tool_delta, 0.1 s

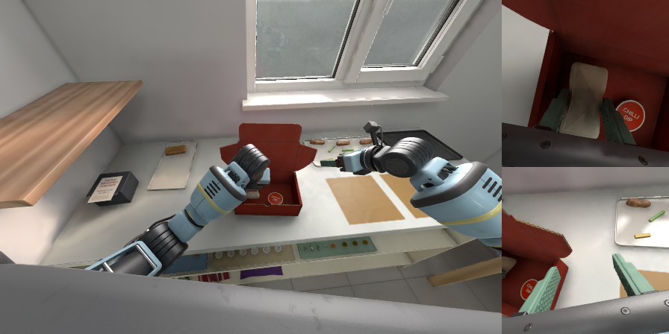R 284 395 417, -30 67 68, 92 1 40, 75. L 4 506 386, 0 95 32, 100 0 -1, 46. Base. Head 5 46. Camera 586, 0 72 69, 100 0 0

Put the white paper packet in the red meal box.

R500500500 L489499531500500500499 B500500500 E500499
